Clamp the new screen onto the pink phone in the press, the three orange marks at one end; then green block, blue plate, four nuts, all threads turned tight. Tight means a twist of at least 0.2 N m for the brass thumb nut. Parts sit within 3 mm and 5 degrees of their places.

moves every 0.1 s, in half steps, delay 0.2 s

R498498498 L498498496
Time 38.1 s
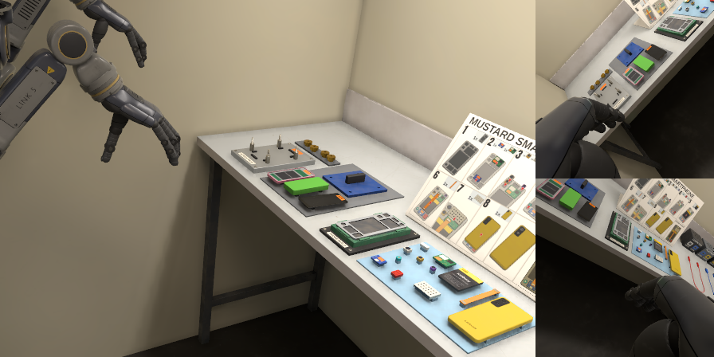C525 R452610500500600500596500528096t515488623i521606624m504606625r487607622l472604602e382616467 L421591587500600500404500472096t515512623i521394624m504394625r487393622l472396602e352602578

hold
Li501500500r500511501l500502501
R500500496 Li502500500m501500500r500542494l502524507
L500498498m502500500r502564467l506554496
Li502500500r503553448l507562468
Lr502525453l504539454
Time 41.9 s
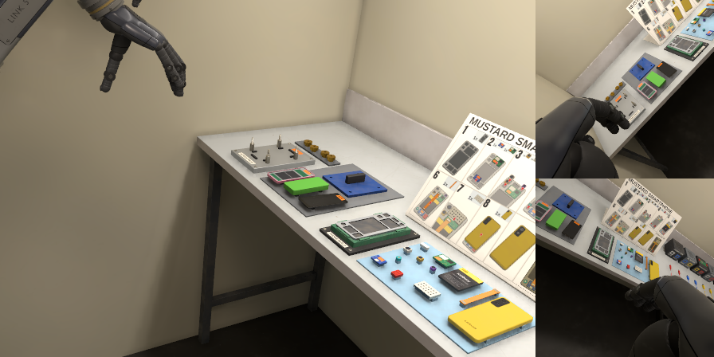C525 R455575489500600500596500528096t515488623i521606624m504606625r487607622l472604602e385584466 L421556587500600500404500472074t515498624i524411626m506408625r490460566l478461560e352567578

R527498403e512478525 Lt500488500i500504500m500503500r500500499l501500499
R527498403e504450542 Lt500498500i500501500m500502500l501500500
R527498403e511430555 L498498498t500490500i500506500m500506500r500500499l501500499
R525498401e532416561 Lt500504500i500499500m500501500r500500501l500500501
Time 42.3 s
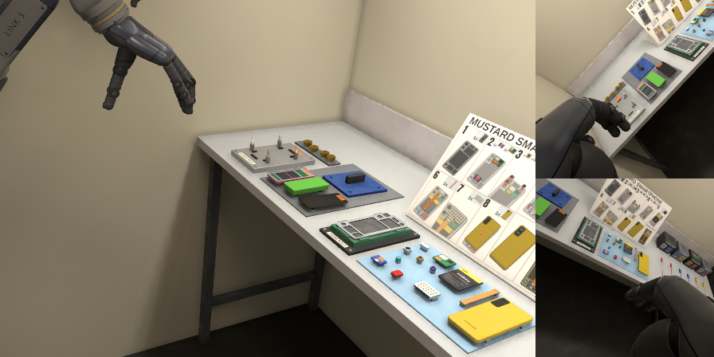C525 R461575471500600500596500528096t515488623i521606624m504606625r487607622l472604602e388582469 L421556587500600500404500472066t515493624i524413626m506411625r490460566l478461560e352567578

R527500401e560408561
R529500401e591406552 Lm500498500
R529498401e620410535
R527498401e636402516 Lr500500499l500500499
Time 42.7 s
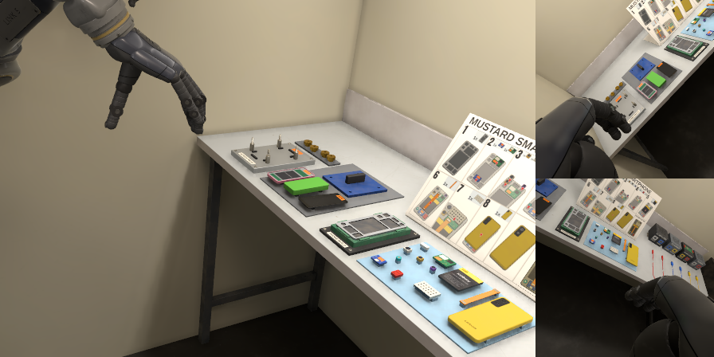C525 R467575450500600501596500528096t515488623i521606624m504606625r487607622l472604602e396563482 L421556588500600500404500472061t515490625i524415626m506415625r490460566l479461560e352567577

R527500401e642396493
R527500401e642400469
R527498399e638416445
R525498399e624420427
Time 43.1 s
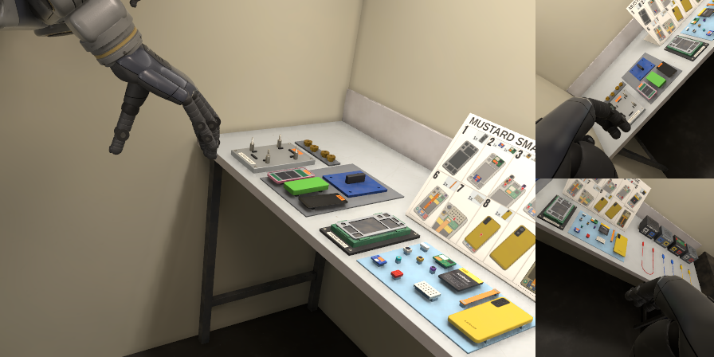C525 R474575428500600501596500528096t515488623i521606624m504606625r487607622l472604602e427541486 L421556587500600500404500472064t515493624i524414626m506414625r490460566l478461560e352567578

R525500399e611438412
R527498401e592444407
R527498403e578460403
R524498408e564480410
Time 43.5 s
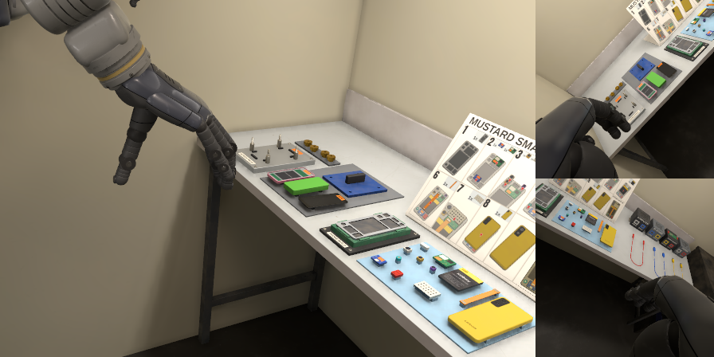C525 R481575404500600500596500528096t515488623i521606624m504606625r487607622l472604602e460520464 L421556587500600500404500472064t515493624i524414626m506414625r490460566l478461559e352567577

R517500426
R512500451
R506500475
hold
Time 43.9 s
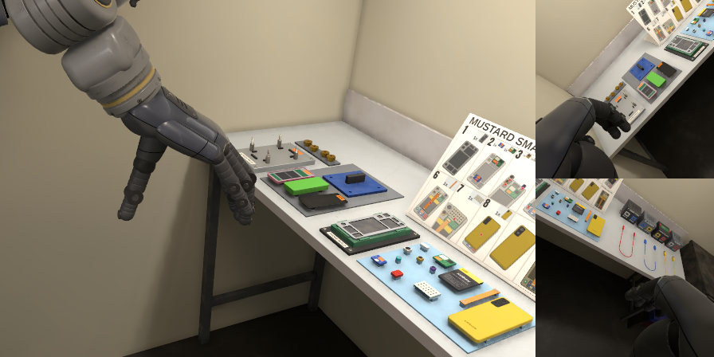C525 R485575388500600500596500528096t515488623i521606624m504606625r487607622l472604602e470517450 L421556587500600500404500472064t515493624i524414626m506414625r490460566l478461559e352567577

hold
hold
hold
hold
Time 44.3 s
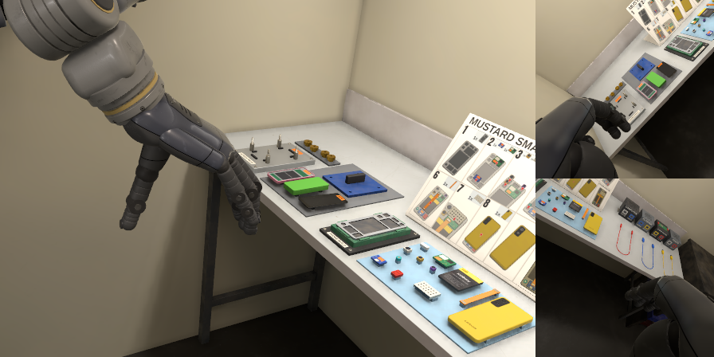C525 R486575385500600500596500528096t515488623i521606624m504606625r487607622l472604602e471518447 L421556587500600500404500472064t515493624i524414626m506414625r490460566l478461559e352567577

R497500494 L497496494
hold
hold
L498498496
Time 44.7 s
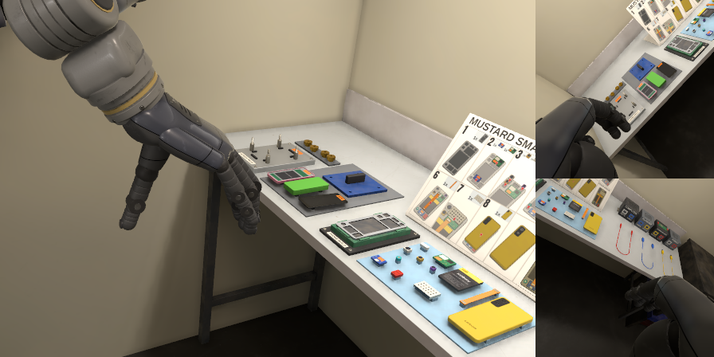C525 R486575385500600500596500528096t515488623i521606624m504606625r487607622l472604602e472518447 L421556587500600500404500472064t515493624i524414626m506414625r490460566l478461559e352567578

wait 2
L498500498
L498504500500498500500
L498512502498496500500
L496522504494494503500
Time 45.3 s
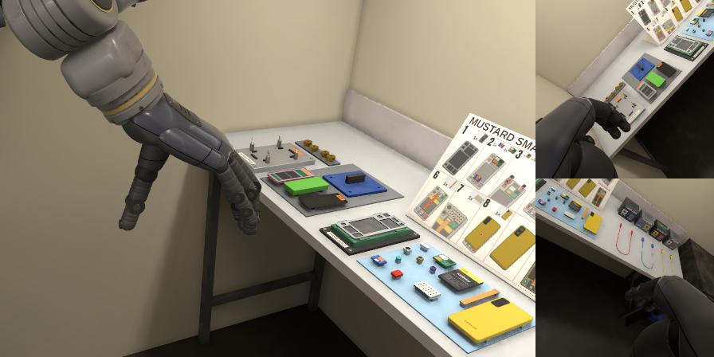C525 R486575385500600500596500528096t515488623i521606624m504606625r487607622l472604602e472518447 L421556587500600500404500471064t515493624i524414626m506414625r490460566l478461559e351567577

L495534509492490505500
L495546510492486505500
L495556510490484505500
L493566509489482507500e483528471
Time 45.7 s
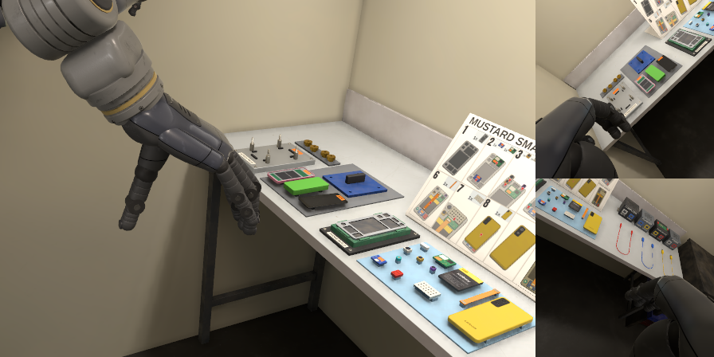C525 R486575385500600500596500528096t515488623i521606624m504606625r487607622l472604602e472518447 L421562589498600495406496466064t515493624i524414626m506414625r490460566l478461559e351570576

L491576507487480507500e481530468
L492586505487480507500e484538461
L492596499487480509500e488540457
L493604491487480511500e488542453
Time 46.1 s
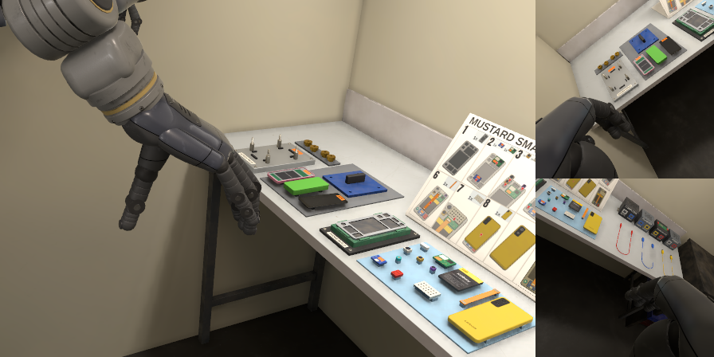C525 R486575385500600500596500528096t515488623i521606624m504606625r487607622l472604602e472518447 L419578591494599485412487453064t515493624i524414626m506414625r490460566l478461559e347577569

L494608480487480509500e491544447
L499610470487482509500e495544442
L502612460487484509500e501542440
L507610449489484509500e506542435
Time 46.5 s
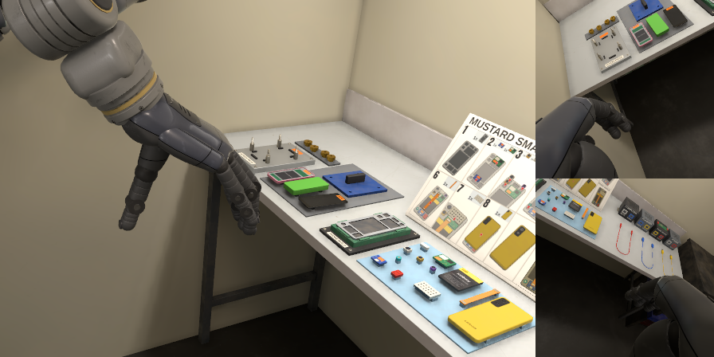C525 R486575385500600500596500528096t515488623i521606624m504606625r487607622l472604602e472518447 L418602588490596473422475443064t515493624i524414626m506414625r490460566l478461559e345586558

L513604441493488511500e512540435
L520598434495492510500e516538436
L526588427497494508500e520536436
L529576425499496508500e527532437
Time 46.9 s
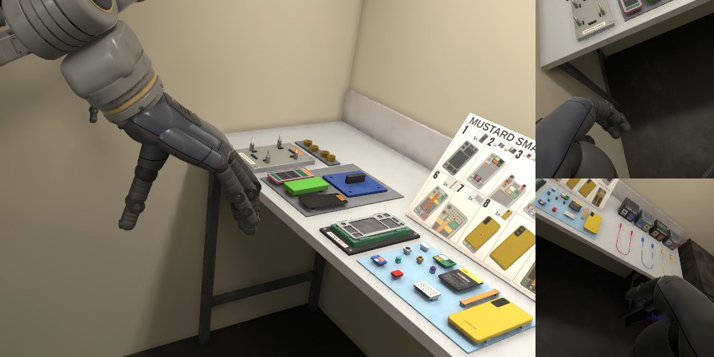C525 R486575385500600500596500528096t515488623i521606624m504606625r487607622l472604602e472518447 L421629574485592463431463437064t515493624i524414626m506414625r490460566l478461559e347598540

R498498498 L534564427503498508500e531528441
L540550430507500507500e535524445
L548534433510502505500e542520448
L557520437512502503500e546518454
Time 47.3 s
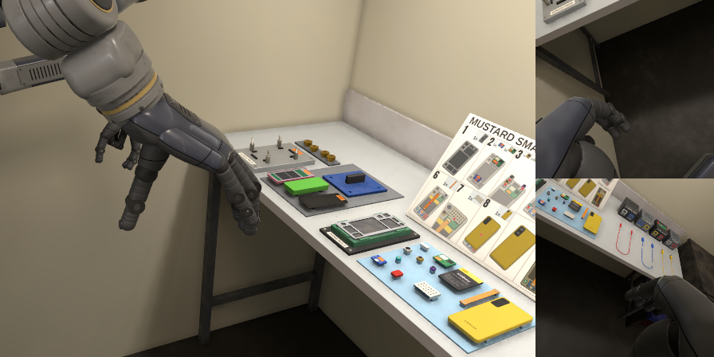C525 R486575384500600500596500528096t515488623i521606624m504606625r487607622l472604602e471518447 L429644558480591464435460435064t515493624i524414626m506414625r490460566l478461559e353604527

L561508442514504499500e547516460
L565496446516504497500e547512466
L566488448518504494500e544508474
L561484446516504495500e538506480
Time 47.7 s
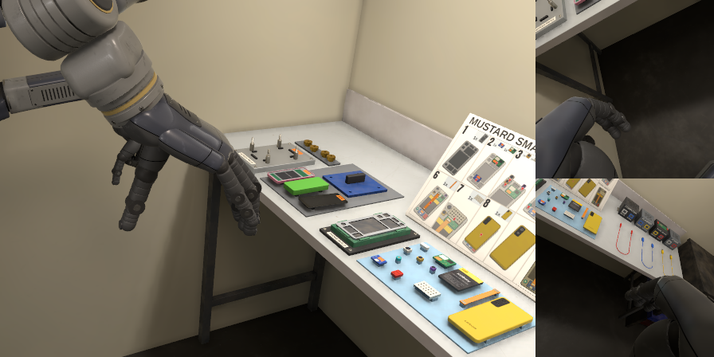C525 R486575384500600500596500528096t515488623i521606624m504606625r487607622l472604602e471518447 L441647547479594473434466433064t515493624i524414626m506414625r490460566l478461559e360607519

L555480445513502493500e535504487
L547480442513502493500
L539482440511502493500
L535484441509502491500
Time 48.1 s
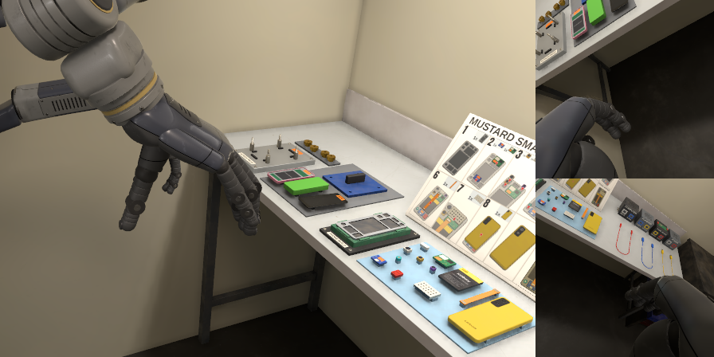C525 R486575384500600500596500528096t515488623i521606624m504606625r487607622l472604602e472518447 L456643534484598486431479431064t515493624i524414626m506414625r490460566l478461559e370608515

L529484445509502491500
L525484448507502491500e518500500
L520484452507500491500e516500505
L518484458507500491500
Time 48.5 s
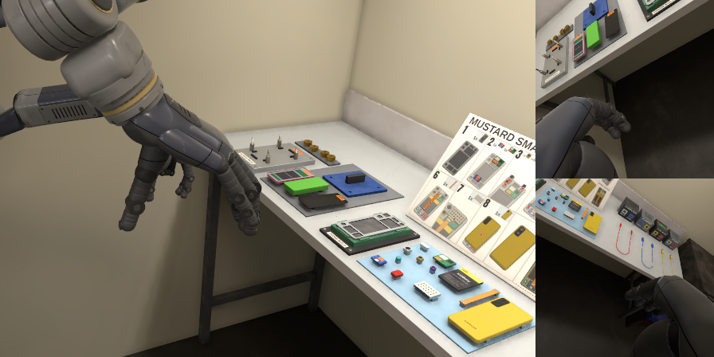C525 R486575384500600500596500528096t515488623i521606624m504606625r487607622l472604602e472518447 L463640522489599493429487431064t515493624i524414626m506414625r490460566l478461559e373609513

L515484461505502491500
L511486465505502491500
L509488471503502492500
L506490479501502494500
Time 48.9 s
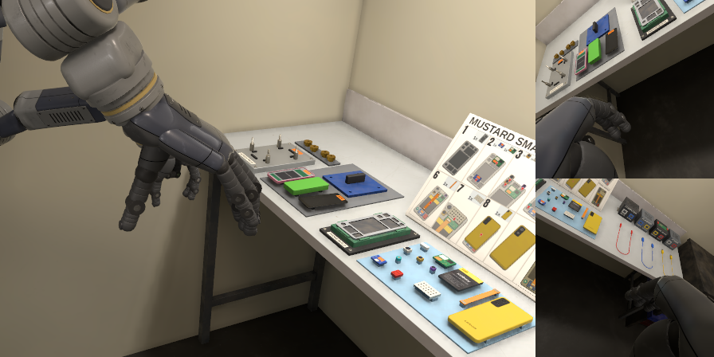C525 R486575384500600500596500528096t515488623i521606624m504606625r487607622l472604602e472518447 L467637514496600498428495431064t515493624i524414626m506414625r490460566l478461559e376608514

L503492486502500496500
L501496492502500498500
L500498496
hold
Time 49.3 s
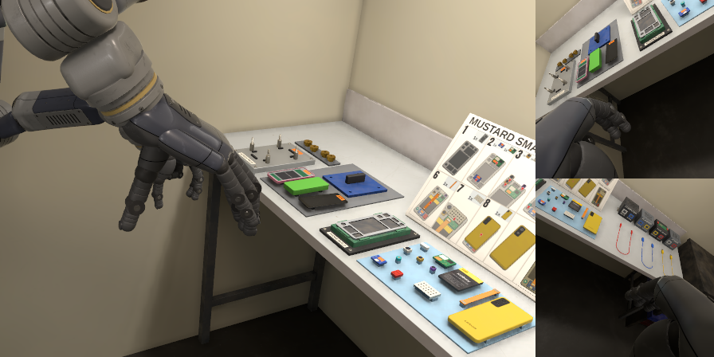C525 R486575384500600500596500528096t515488623i521606624m504606625r487607622l472604602e472518447 L469635509500600500428500431064t515493624i524414626m506414625r490460566l478461559e378608513

hold
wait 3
L496500504
hold
hold
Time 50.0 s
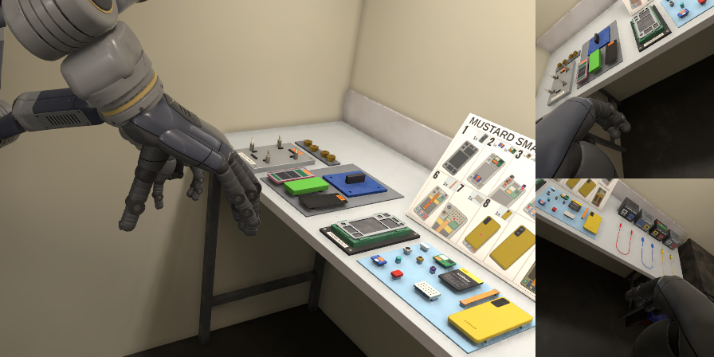C525 R486575384500600500596500528096t515488623i521606624m504606625r487607622l472604602e472518447 L469635509500600500427500431064t515493624i524414626m506414625r490460566l478461559e378608513

hold
L498500500 B501500500
B505502502
B511505503
B517508505
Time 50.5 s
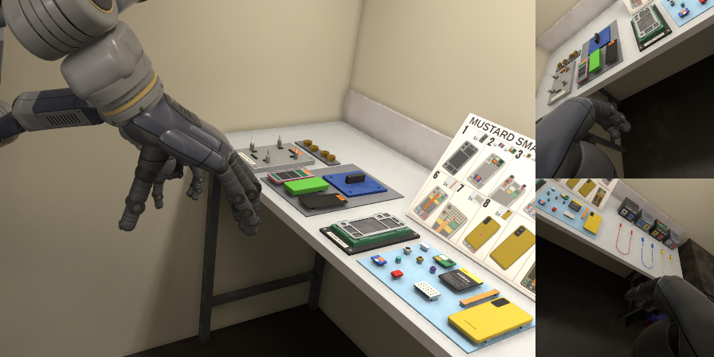C525 R486575384500600500596500528096t515488623i521606624m504606625r487607622l472604602e472518447 L469635510500600500427500431064t515493624i524414626m506414625r490460566l478461559e378608514

B523510507
B529513509
B534515510
B539517511
